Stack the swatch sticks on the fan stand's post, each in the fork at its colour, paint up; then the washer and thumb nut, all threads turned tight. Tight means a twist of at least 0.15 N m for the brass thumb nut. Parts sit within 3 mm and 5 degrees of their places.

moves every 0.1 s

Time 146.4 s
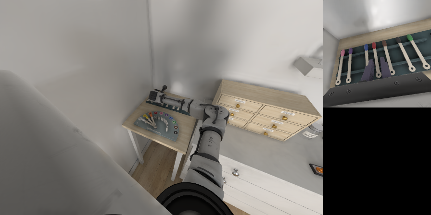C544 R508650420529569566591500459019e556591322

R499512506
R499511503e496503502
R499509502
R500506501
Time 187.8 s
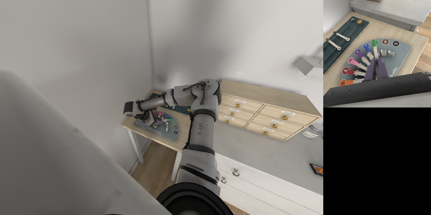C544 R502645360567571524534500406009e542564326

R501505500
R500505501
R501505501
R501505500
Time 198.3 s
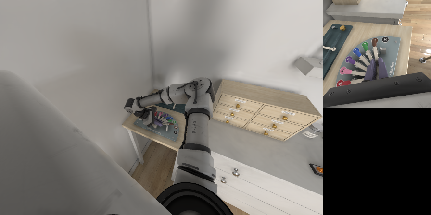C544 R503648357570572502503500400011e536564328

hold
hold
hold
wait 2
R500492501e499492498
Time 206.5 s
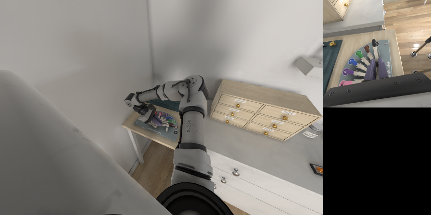C544 R502645353572567479472500404009e530563329

R499505500
R500505500
R500506500500500501500
R500505500501500503500
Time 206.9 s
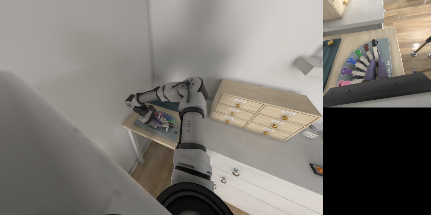C544 R502647353571567479472500404009e530564329

R500503500502499505500
R501502500502500505500
R501501500501500504500
hold
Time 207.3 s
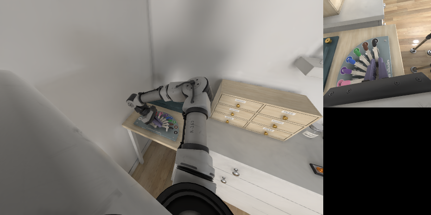C544 R502648353567572481472500404009e534563328

hold
R500500500500500500510
hold
hold
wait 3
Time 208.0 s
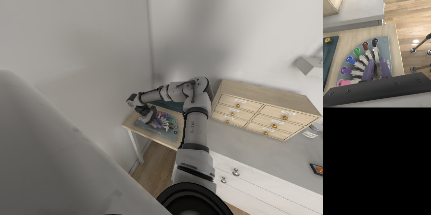C544 R502648353566572481472500404019e534563328

hold
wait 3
R501493501e498493499
R503487503500498500500
R512485511500492499500
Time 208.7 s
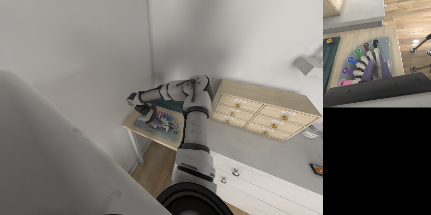C544 R503645354567572482473500404019e534561327

R523490520500485499500
R534494530500478499500e517486490
R541497536500474499511e521485488
R545499541500470499500e532494486
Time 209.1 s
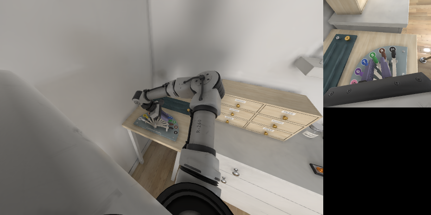C544 R515642365570571500501500400019e541556324

R547501543500468499500e544507483
R547503544501468499500e551515479
R547502544501468499500e551514475
R546501544502467499500
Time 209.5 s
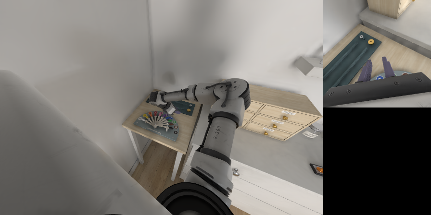C544 R534643383564570531544499410030e560560316

R544500543502467499500
R542502541502469499500e539509469
R538502538501472499500e535514471
R532504530501477500500e526511477
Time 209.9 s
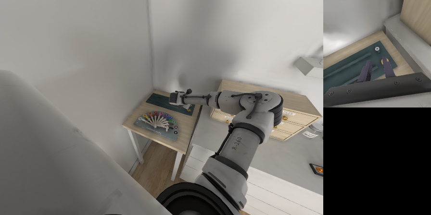C544 R551644399546569556578499437030e575563304

R525503524502481500500
R519505518501485500500
R515508514501489500500
R509510510501493500500
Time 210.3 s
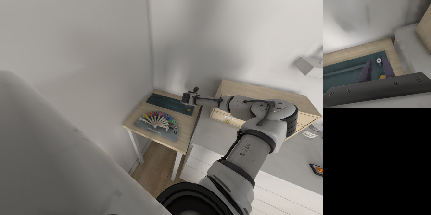C544 R560646408533568565590500456030e580565299

R506511506501496500500
R502507502500498500500
hold
hold
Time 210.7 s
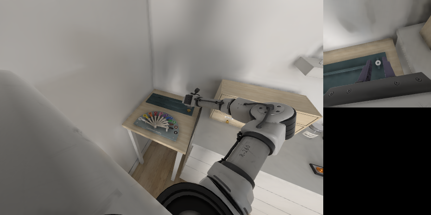C544 R561649409530568567591500459030e581567299

R500500500
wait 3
R501505504
R502510507
R502513507
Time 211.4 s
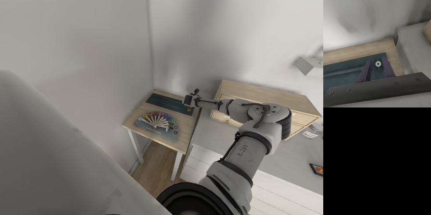C544 R562651411530568567591500459030e581569300

R502512505
R501511503
R500509501
R500506500
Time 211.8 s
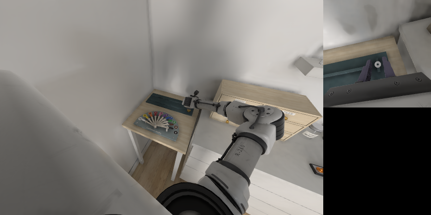C544 R562655412530568567591500459030e580573301

hold
hold
R500500500500500501470
hold
hold
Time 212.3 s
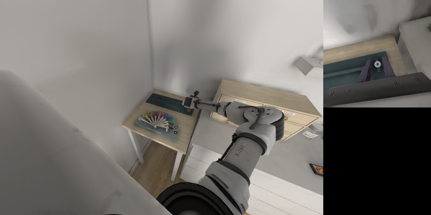C544 R563656412530568567591500459030e580573301

hold
hold
hold
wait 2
R500492500
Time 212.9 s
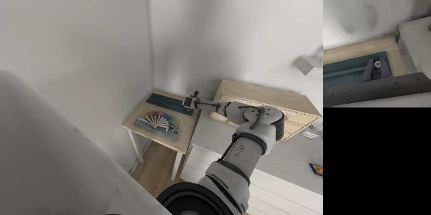C544 R562656412530568567591500459017e580573301

R498484499
R491476494e499479496
R482473486
R471476477
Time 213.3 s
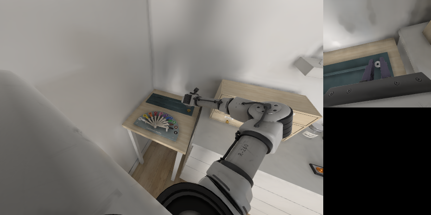C544 R559647409529568567591501459017e580566299

R461484469
R453491464
R450495462e493488503
R448496461
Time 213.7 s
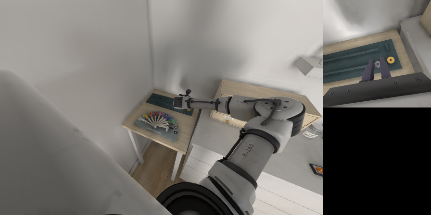C544 R541642395530568567591501459017e580561298

R448497460
R448498460
R447498460e481497519
R448498460
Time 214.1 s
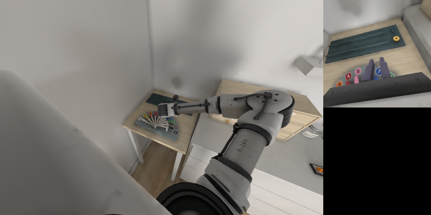C544 R520641379529568567591501459017e574559304

R451498462
R457500467
R464500473
R473501480
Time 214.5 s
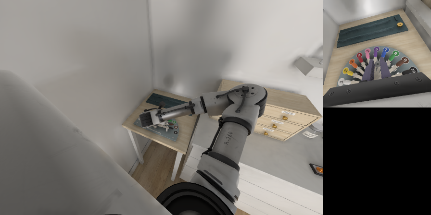C544 R502640365530568567591501459017e565561312

R481502485
R485503488e486501510
R487503490e486502509
R490505493
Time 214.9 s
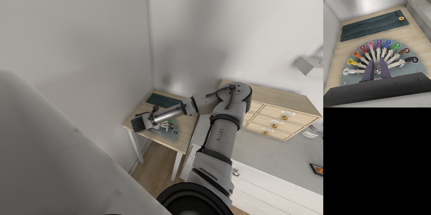C544 R495641359530568567591500459017e559562317

R493507495
R497505497
hold
hold
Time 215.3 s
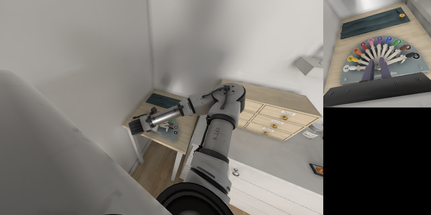C544 R493643358530568567591501459017e557564318

hold
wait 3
R499501500
R499503500
R499505500
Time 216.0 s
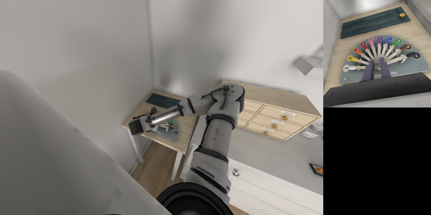C544 R493644358530568567591500459017e557564319

R499504501
R499503500
R500503500
R500504500
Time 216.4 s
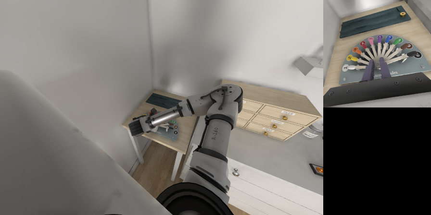C544 R493645358530568567591501459017e556565319

R500504500
R500504500
R500505500
R500504500
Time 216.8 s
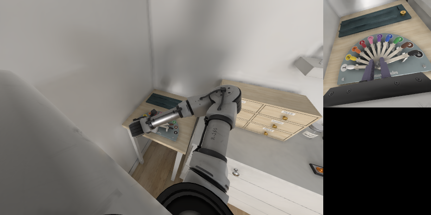C544 R493647358530568567591501459017e556566320

hold
hold
R500500500500500500511
hold
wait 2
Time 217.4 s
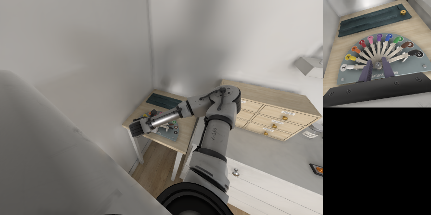C544 R493647358530568567591501459028e556567320

hold
hold
R502493501499500500500
R505487503498499500500
R516487510494499502500
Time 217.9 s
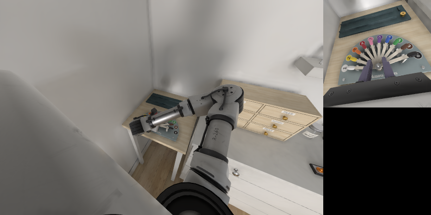C544 R494644359529569566591500460028e558565318

R528493517490498504500
R541498525486498506500e541488464
R548501529484497507507e541491461
R552502532482497508500e534496465
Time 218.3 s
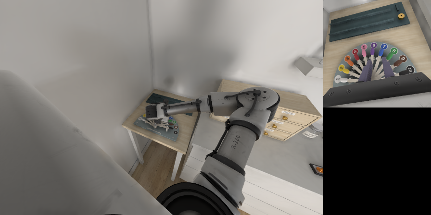C544 R508643368522582553593499462028e573560306

R554503533482496508500e525501473
R554503533481496507500e517509484
R554503532481496507500e510514494
R553503531481496507500e503520504
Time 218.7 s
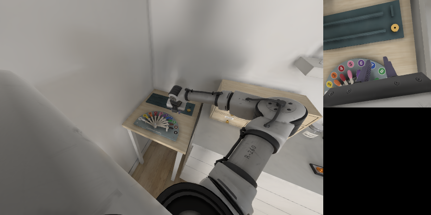C544 R531644381511595529594500467035e581563298

R551503530483496506500e497521511
R542504525485497505500e491519516
R535505520488498503500
R527506515491498502500
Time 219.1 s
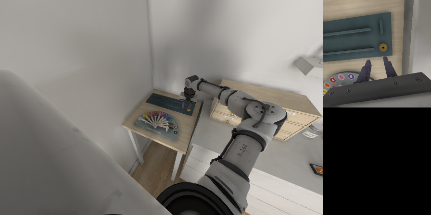C544 R549646392502600508596500471035e578571304

R521508512493498502500
R514510508495499501500
R508511505
R504507502
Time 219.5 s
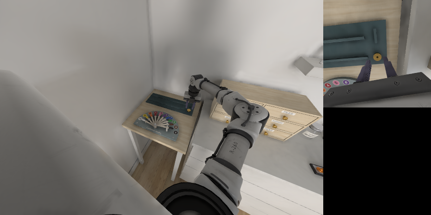C544 R555650395500600500596500472035e574576308

R501503501500500500500
hold
hold
hold
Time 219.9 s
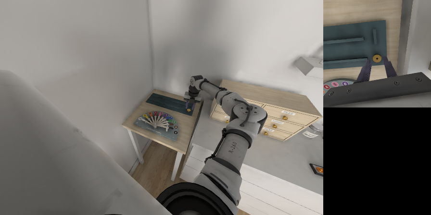C544 R555650395500600500596500472035e574577308

hold
hold
R500505500
R499511500
R499514500
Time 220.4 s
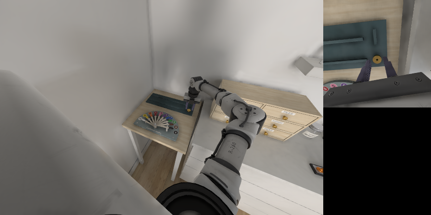C544 R555653396500600500596500472035e574578309

R499513499e499502501
R500511499e499502502
R500509500
R500506500
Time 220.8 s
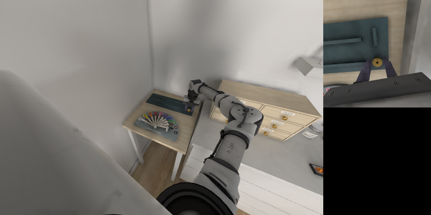C544 R555658395500600500596500472035e574580309

hold
hold
R500499500500500500465
hold
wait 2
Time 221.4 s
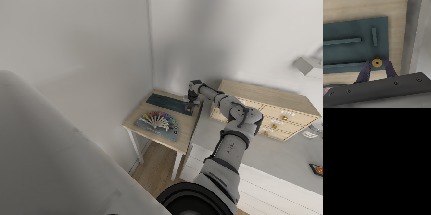C544 R555658395500600500596500472035e574581309

hold
hold
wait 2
R500493500
R499485499500499500500
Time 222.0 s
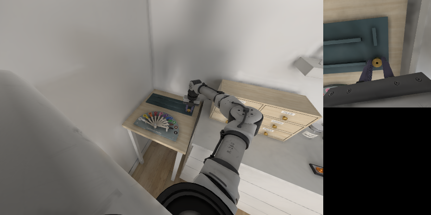C544 R555657395500600500596500472026e574580309

R493476495500497500500
R483472490500493500500
R470474482500488500500e505479492
R459481475500484500500e504480493
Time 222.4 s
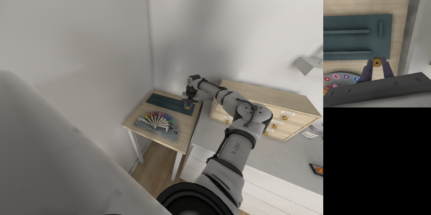C544 R548647391500600500598500481026e576574306

R451488470499481500500e503484493
R447492467499479500500e501489496
R446494466500478500500e500492498
R446495466500478500500e497492501
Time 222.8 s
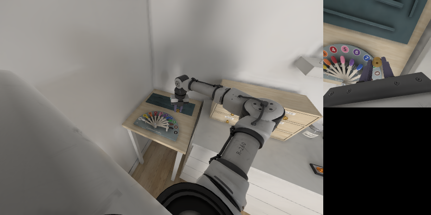C544 R528642378500600500599499510026e577568304

R446495467499478501500e493492505
R446495468499478501500e490493508
R451496470500481500500
R458497474500484500500
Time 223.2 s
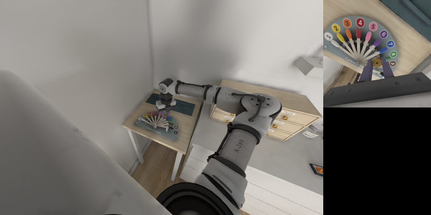C544 R506641365500600500592500539026e573565307

R468499480499487500500
R477500486499490500500e492499507
R483502489500493500500e494499505
R486503491500495501500e495499504
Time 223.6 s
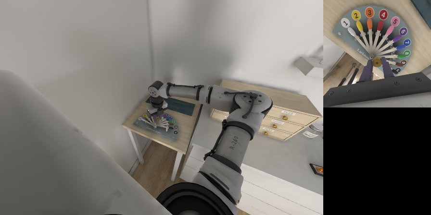C544 R496640358500600500585500553026e569565310

R489505494500496501500e496502504
R493506496500497500500
R496505498
hold
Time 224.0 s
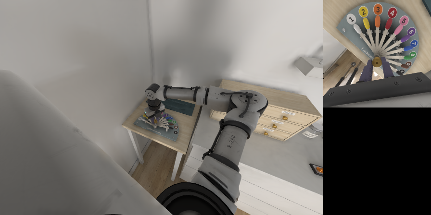C544 R492643356500600500583500556026e568566311

hold
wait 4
R500501499
R500503499
R500504499
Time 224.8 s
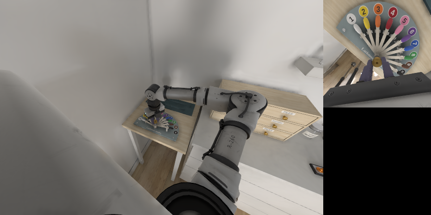C544 R492643356500600500583500556026e568566311

R500504500
R500503500
R500503500
R500503500
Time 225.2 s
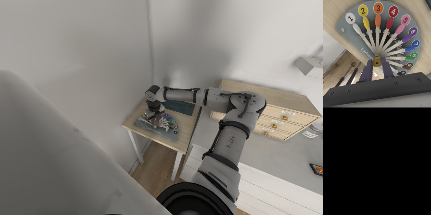C544 R492645356500600500583500556026e568567312

R500504500
R500504500
R500504500
R500504500
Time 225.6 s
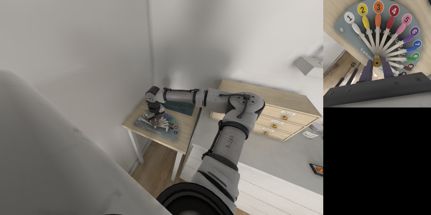C544 R492646356500600500583500556026e568568312

R500504500
hold
R500500500
hold
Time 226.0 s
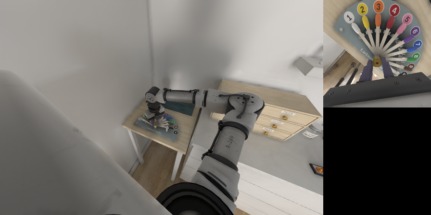C544 R492647356500600500583500556026e568568312

hold
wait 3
R500500500500522500500
R500500500500545500500e499496500
R500500500500557500500e498493500
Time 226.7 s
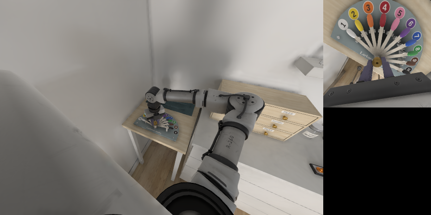C544 R492647356500600500596500529026e568568312

R500500500500558500500e497490500
R500500500500558500500
R500500500500558500500e497491500
R500500500499558501500e497490499
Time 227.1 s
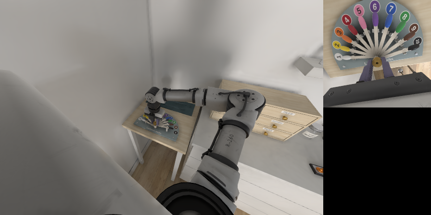C544 R492647356500600500587500450026e567565312

R500500500499558501500
R500500500500558500500e496491500
R500500500500558500500e495489500
R500500500500559500500
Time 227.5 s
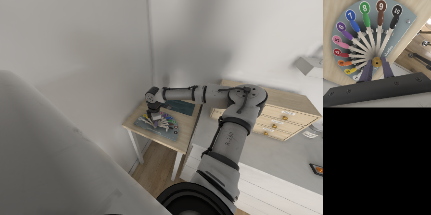C544 R492647356500600500523500403026e566560312

R500500500500559500500e495490500
R500500500499558500500e500502501
R500500500499558500500
R500500500500558501500
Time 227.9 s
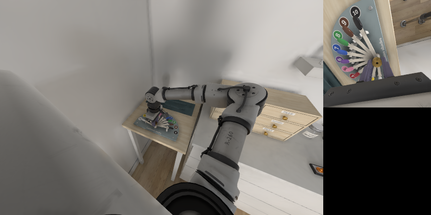C544 R492647356501600500444500417026e565560312

R500500500500558501500e497492499
R500500500500558501500e501503500
R500500500499558500500
R500500500499558501500
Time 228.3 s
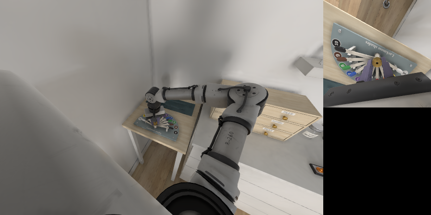C544 R492647356500600500401500485026e565560312

R500500500500559501500e496493500
R500500501500559500500e501502500
R500500500500558500500
R500500500500558501500
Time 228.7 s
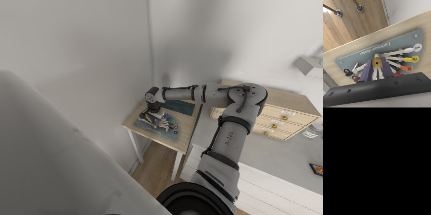C544 R492647356500600500422500562026e565560312

R500500500500558501500e497492499
R500500500500558500500
R500500500500554500500e495488499
R500500500500536500500
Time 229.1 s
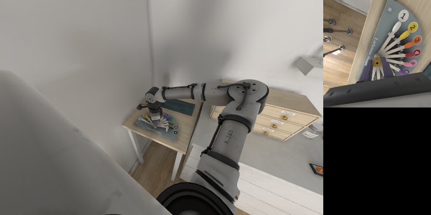C544 R492647356500600500491500600025e564556311

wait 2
R500500500500500500500
R500500500500500500510
R500500500500500500508
hold
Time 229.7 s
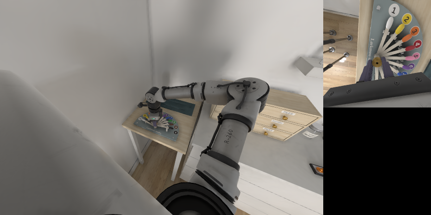C544 R492647356500600500504500600025e563555311

hold
hold
hold
R500500500500497500500
R500500500500478500500
